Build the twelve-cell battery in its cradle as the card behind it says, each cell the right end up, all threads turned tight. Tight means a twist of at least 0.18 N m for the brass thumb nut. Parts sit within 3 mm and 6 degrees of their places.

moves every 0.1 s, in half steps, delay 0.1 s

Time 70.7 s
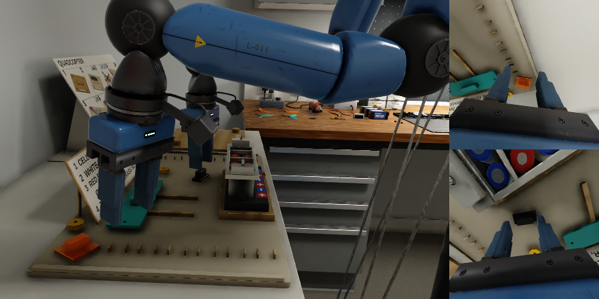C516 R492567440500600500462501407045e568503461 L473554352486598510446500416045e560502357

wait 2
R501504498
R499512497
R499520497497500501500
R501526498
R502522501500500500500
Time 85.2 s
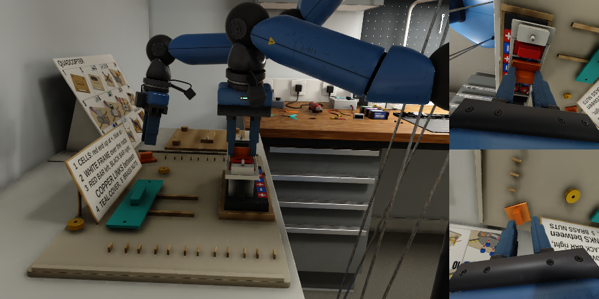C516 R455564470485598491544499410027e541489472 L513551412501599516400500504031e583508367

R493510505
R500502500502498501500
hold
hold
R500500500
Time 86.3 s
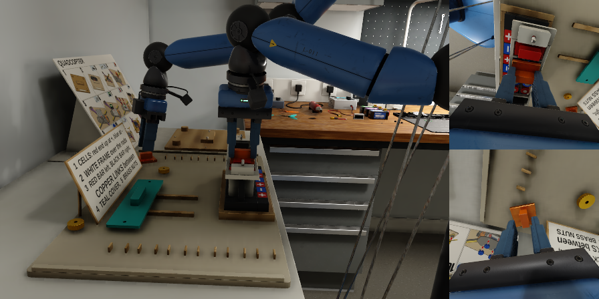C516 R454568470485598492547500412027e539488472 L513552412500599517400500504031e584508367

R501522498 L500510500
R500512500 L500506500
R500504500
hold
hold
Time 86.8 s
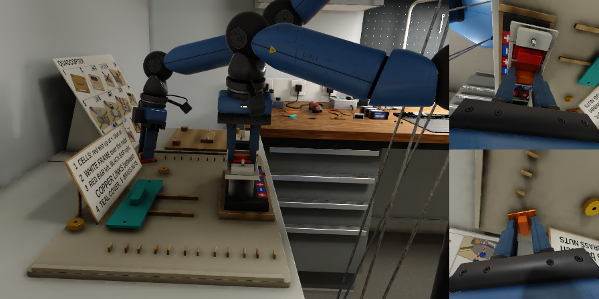C516 R453572470485598492548500412027e537485472 L513554412500599517400500503031e584508367

hold
R502500501498500499473 L500500500503500499510
L500500500503500499507
R500500500500500500500 L500500500500500500500
hold
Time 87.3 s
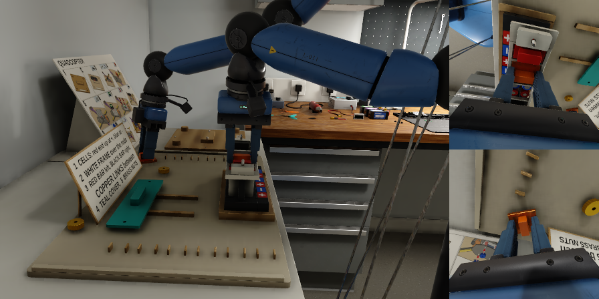C516 R454573470485598491548500412014e537485472 L513554412501598518400500504038e584508367

hold
hold
R501498498
R507488495500502500500 L500492500500494500500
R515474488500506500500 L502484501498488499500
R531456476501510498500 L502474501498478499500
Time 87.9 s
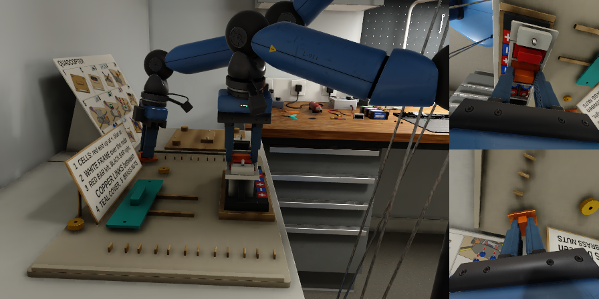C516 R455570468485598492546500411013e541489471 L513553412500598517400500499038e584508367

R547440466501512498500 L500468500498466499500
R565436455501516498500 L496472498497458496500
R585442438500520496500 L486482497496448495500
R598448425500524496500 L468492492495440497538
R604456419501526498500 L449498489496440498500
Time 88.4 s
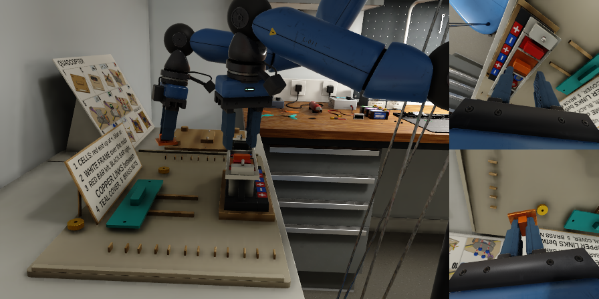C516 R475554454485599495530500405013e562501466 L509547411496599513410502456038e581507368

R607460418500526500500 L428500487498440499500
R607462421500524500500 L411500484498438499500
R602464423500524500500 L403502482498438499500
R595470428498524499500 L398506482497438501500
R583484438497522501500 L401522482497440501500
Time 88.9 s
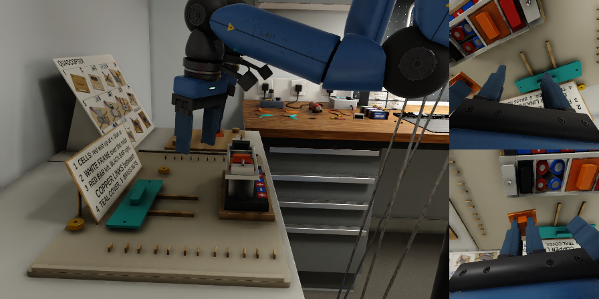C516 R500544435483599499509501400013e580507464 L488547407491599508445502417069e568504373

R564510452499518502500 L406546484499440502500
R542528468500512500500 L419564486500444504500
R521536482498506499500 L438568490500456504500
R509530491 L459556492500470504500
R504514497 L478534495501482503500
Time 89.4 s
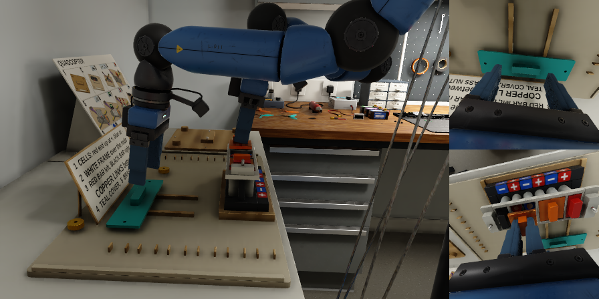C516 R513549425483599500497500400013e590508465 L466562403487599502491501400076e550496377

L492516498
L497504501499498502500
R500500500
hold
hold
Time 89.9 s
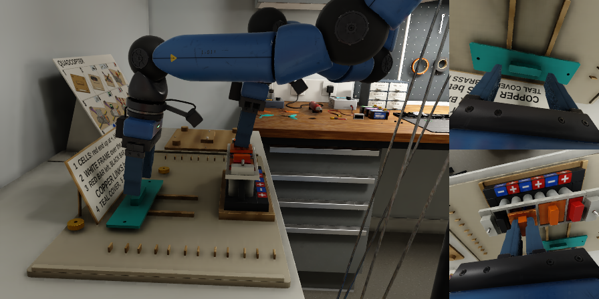C516 R513550425483599500497500400013e590508465 L464565403486599501497500400076e547494378

hold
R500498500
hold
R501498498
hold
hold
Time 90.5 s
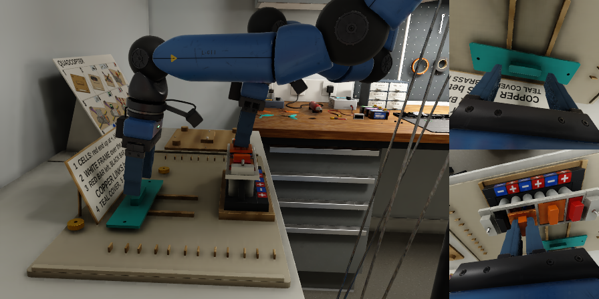C516 R513550425483599500497499400013e590508465 L464565403486599501497500400076e547494378

hold
R502502501 L501504498
R503508499502502501500 L502510496
R503514499 L501520498
R503516499 L500526500
R502514501 L500522500
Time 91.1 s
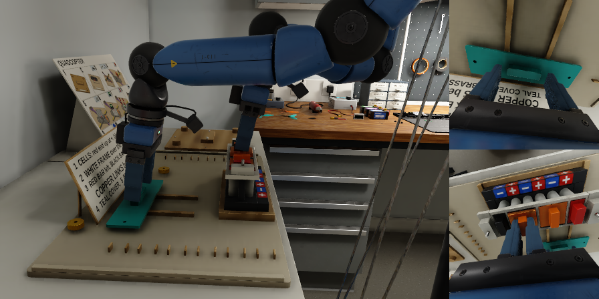C516 R514552425482598501496500400013e591508465 L464568403486599501497500400076e547494378

R500510500 L500514500
hold
hold
hold
R500500500500500500510 L503500499500500500460
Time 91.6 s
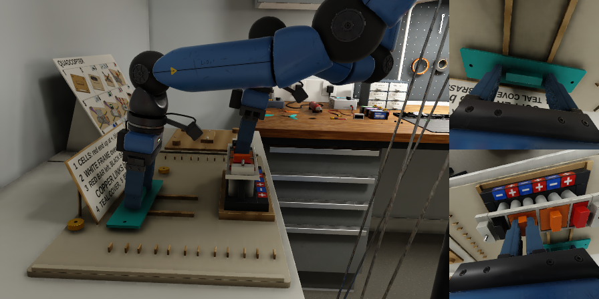C516 R514554425482598501496500400013e591508466 L464571403486599501497500400076e546493378

R500500500500500500507 L502500501500500500460
L500500500500500500460
hold
L500498500500500500460
L500498500500500500490
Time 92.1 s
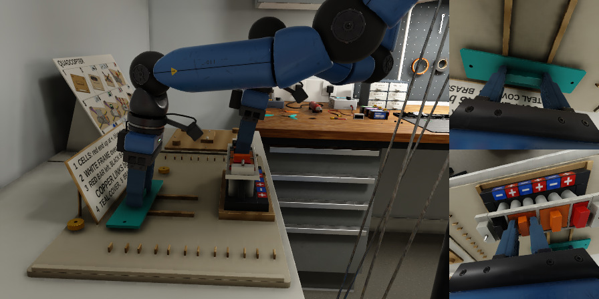C516 R514554425482598501496500400020e591508466 L464571403486599501497500400059e546493378

R502494501 L500498500500500500490
R502484501 L500498500500500500490
R499472502500498500500
R494462506500496500500
R486464522503490499518 L506492501
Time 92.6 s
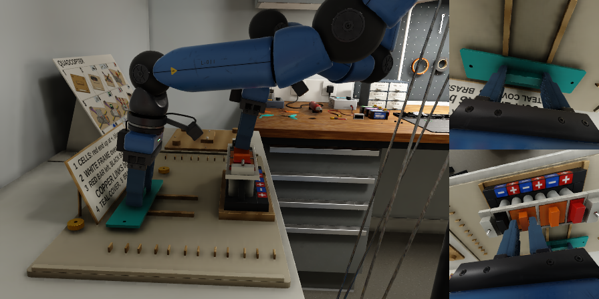C516 R513550425482598501497500400020e591508466 L464571403486599501497500400059e546493378

R473478542505480498500 L516480504
R459490564506470497500 L533456511
R444496588507460495500 L552428516
R430498606508456498500 L575408524
R426500615508454498500 L595400530
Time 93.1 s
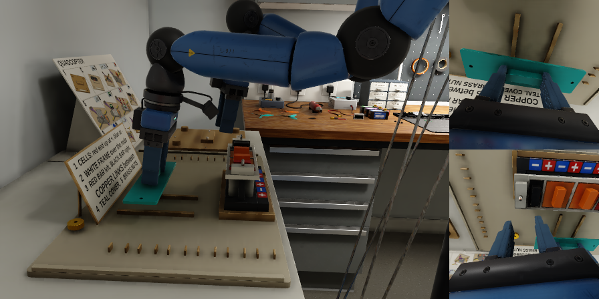C516 R500545445485599501528505404038e583507466 L476556406486599501497501400059e558500376

R429510609510448498500 L608412535498502499500
R433524591511440497500 L615438536
R443536565509432496500 L609468533
R453544534509420496500 L597492531
R463542505511410497500 L580508524
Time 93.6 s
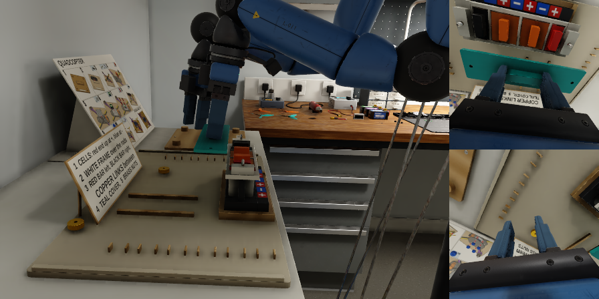C516 R483553467489599500578509439038e569504469 L505541415486599500496500400059e577506373

R470534480511406497500 L559518517
R476528465509406496500 L537518511
R478526461508406493500 L518510505
R476526460507404495500
R474526459505404496500
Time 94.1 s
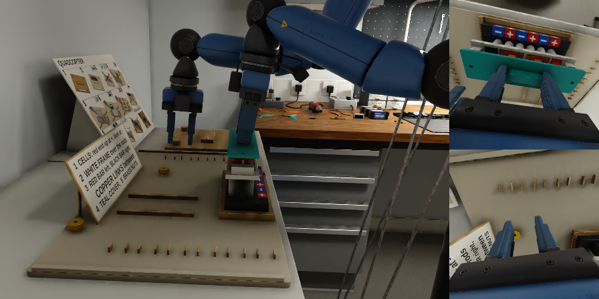C516 R477561459493600501599506515038e561501467 L514545418486599500496500400059e583507370

R476526460503404495500
R478524464503406495500
R481520467503412495500
R485516474502422496500
R490512481499442497500
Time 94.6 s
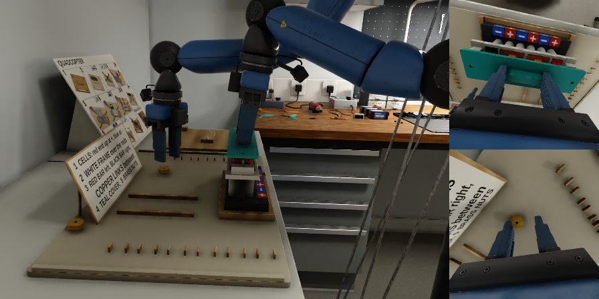C516 R470568450499600500551500586038e550494462 L514545418486599500496500400059e583507370

R495506488499464497500
R497502494500482500500
hold
hold
hold
R500504500 L501504503
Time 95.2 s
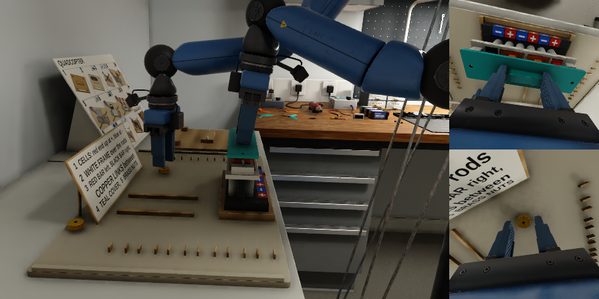C516 R469569447500600500529500596038e546492461 L514545418486599500496500400059e583507371

R500510500 L501508503502498501500
R498516499 L499514502
R500520500 L500520500
R501518498 L500516500
R501512498 L500510500
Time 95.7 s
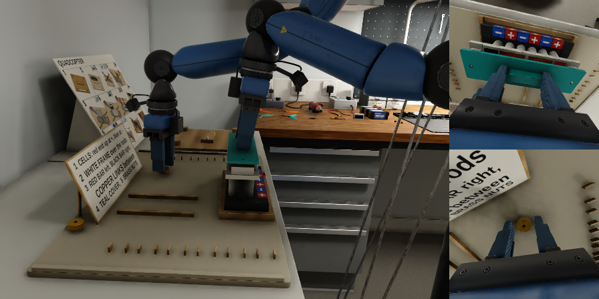C516 R469573447500600500529500596038e544491460 L514548418486599501497500400059e583507370

R500504500
hold
hold
hold
R500500500500500500462 L500504500500500500510
L500504500500500500509
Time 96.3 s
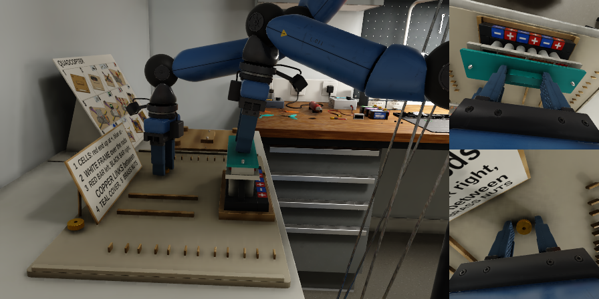C516 R469574447500600500529500596038e544490460 L513549418486599501497500400059e584507370

hold
hold
hold
hold
R504492500500498500500 L500496500
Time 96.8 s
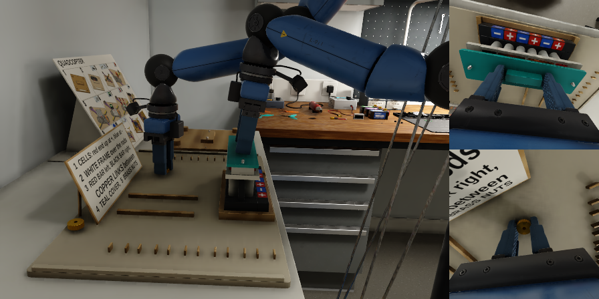C516 R469574447500600500529500596024e544490460 L513549418486599501497500400068e584507370

R514480499500496500500 L500486500
R530460495500492500500 L498476499
R548434491500488500500 L497468494501496498500
R564418491500484500500 L490468485502490496470
R583414488500480500500 L477480470503482495500
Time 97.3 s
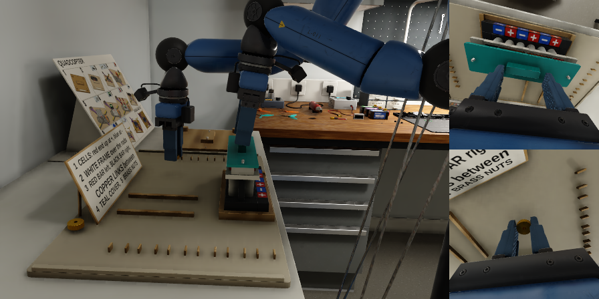C516 R477563446499600500522500598024e554497461 L513544417487599501499501400068e583507371

R598416486499478497500 L462490453505474491500
R606436484499476497500 L444496430507462486500
R606460484501476498500 L425500411508452484500
R593482486501478498500 L416502399509450482500
R575494487499480497500 L412502392509448482500
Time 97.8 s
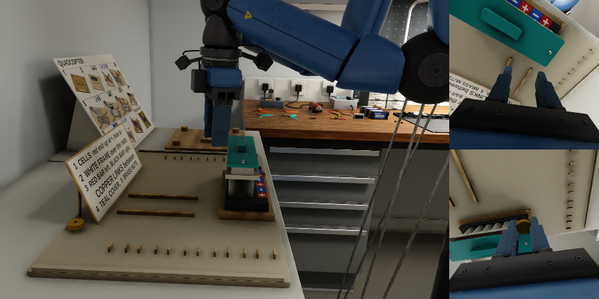C516 R504546442499600500501500600024e577506464 L498542399498600505533505406038e573506370

R552500491499484497500 L414508393511448483500
R531500496501490498500 L419520401510450485500
R514500499 L431538416509456487500
L448550436509464491500
L467540460505474496500
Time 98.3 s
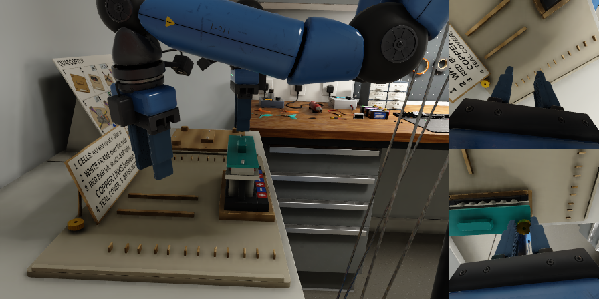C516 R514546441500600500491500600024e587508466 L476549373508598518572506431038e553498363

L482524479501486498500
L495512493500494500500
hold
hold
hold
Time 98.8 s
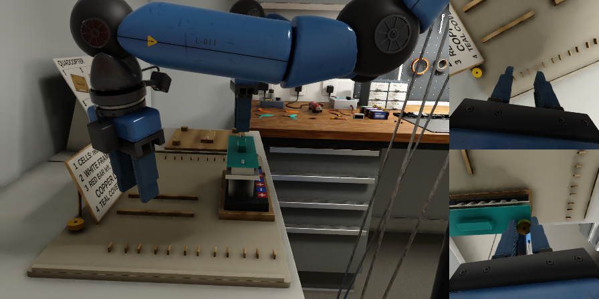C516 R514546441500600500491500600024e587508466 L473553368508598520579506439038e548496360

hold
hold
L497500501
hold
hold
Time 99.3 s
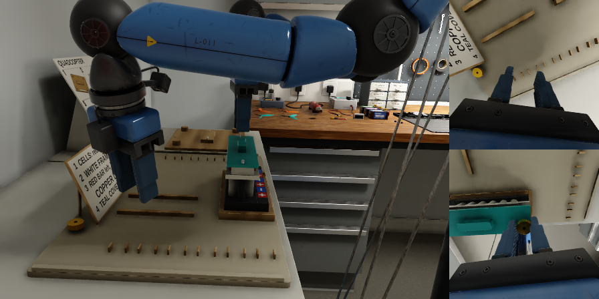C516 R514546441500600500491500600024e587508466 L473554369508598520579506439038e548496360

hold
R500502500
R500506500
R500510500
R500512500
R500510500
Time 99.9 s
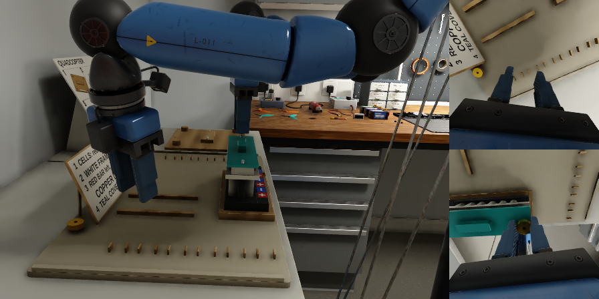C516 R514547441500600500491500600024e587508466 L473554369508598520579506439038e548496360

R500506500
hold
hold
hold
L489492503501498498500
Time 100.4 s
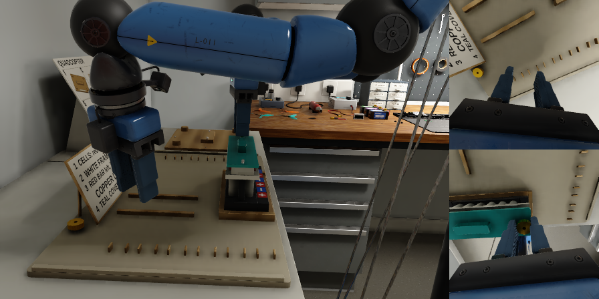C516 R514548441500600500491500600024e587508466 L473553369508598520579506439038e548496360

L477482508502492496500
L457466518503484495500
L435452524506478494500
L416436530506472492500
L408430533505468491500
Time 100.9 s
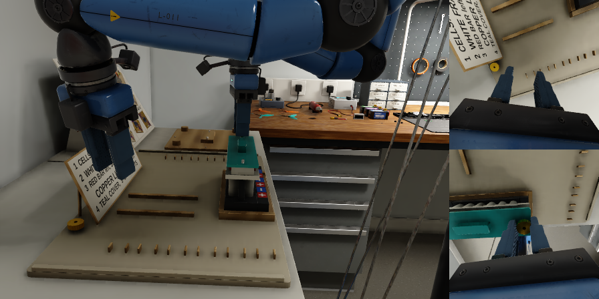C516 R514548441500600500491500600024e587508466 L459543374510596525588503453038e533485361

L419436529504470493500
L438450524503476495500
L460468515504486497500
L478482507503494499500
L490494502
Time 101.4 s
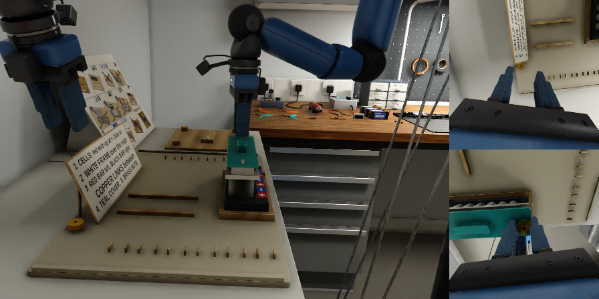C516 R514548441500600500491500600024e587508466 L444531379509595530595500470038e519468362

L497498501500498500500
hold
hold
R500504500
R500510500e500506500 L500508500e498506499
R500522500e500518500 L500520500e498516499
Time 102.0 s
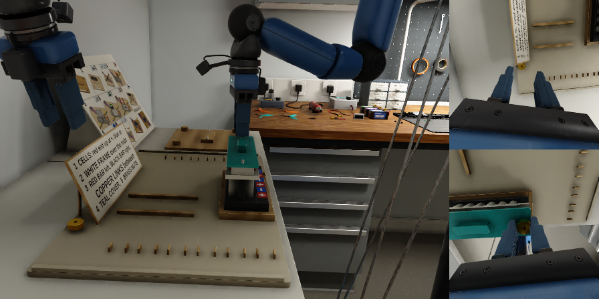C516 R514548441500600500491500600024e587508466 L443531380509595530596500471038e518467362

R500540500e502532501 L498532499e500530500
R500558500e505540503 L496542500e498538499
R502572501e507542504 L496552500e498538499
R502588501e513544505 L493552501e498538499
R491504500501500498500 L488488501e502496501
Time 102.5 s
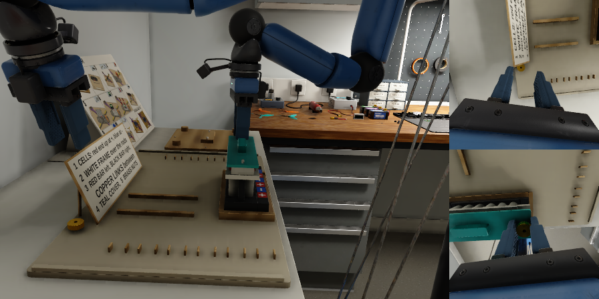C516 R514550441499600499491501600024e586515466 L445539380509595530596500471038e517473362

Le502498501
hold
hold
hold
hold
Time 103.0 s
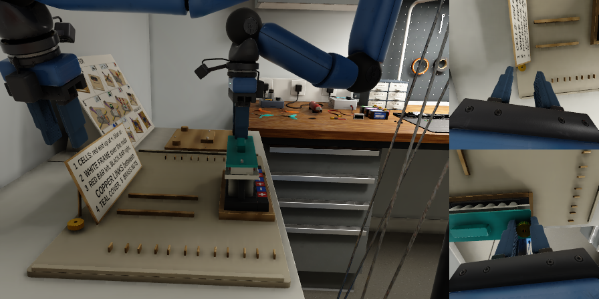C516 R513550441501600500491501600024e585514466 L444538380509595530596500471038e517473362

hold
R496502500500500500500
hold
hold
hold
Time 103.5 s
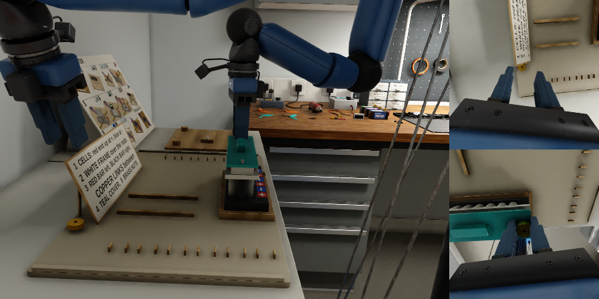C516 R514550441501600500491500600024e586514466 L443538380509595530596500471038e518473362

R497502501500500500510
hold
R496502500
hold
hold
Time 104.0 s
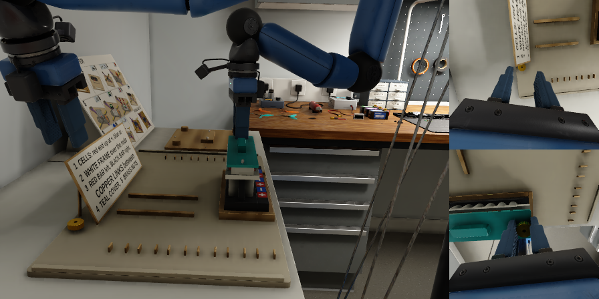C516 R513550441501600500491500600032e585514466 L444538380509595530596500471038e518473362

hold
R500498500498500504500
R499488502496500512500
R498472504495502518500
R499444511493504526500
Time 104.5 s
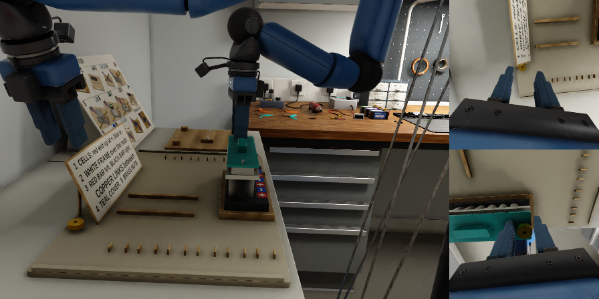C516 R513549441497600498491502600034e587514466 L443538380509595530596500471038e518473362

R499424522490508531500
R498426538491514529500
R494438549492520523500
R493464560493522517500
R492486562496522512500
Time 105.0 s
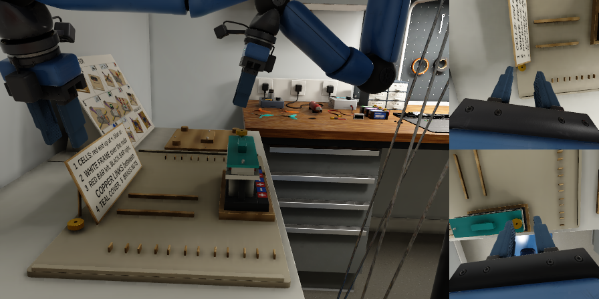C516 R512531449472596493501508600034e596515469 L444538380509595530596500471038e518473362

R493496551499520506500
R495498536501514503500
R498500521502508501500
hold
hold
